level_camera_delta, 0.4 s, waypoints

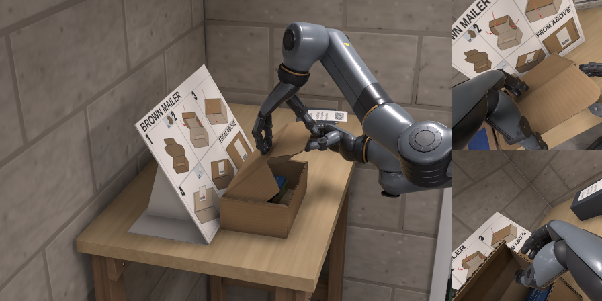R 159 636 1419, -99 12 -12, -12 -3 99, 30, tips 17 23 124, 26 70 125, 6 70 125, -15 71 121. L 127 574 1305, 35 93 -10, 90 -37 -25, 96, tips 17 9 123, 29 -103 124, 6 -103 124, -18 -103 121. Base. Camera 773, -1 42 91, 100 2 0

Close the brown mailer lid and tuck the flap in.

R496504507509491509495t500505499i500497499m500499500r500497500 L496498508498502493492t500495501i500504500m500503500r500503500
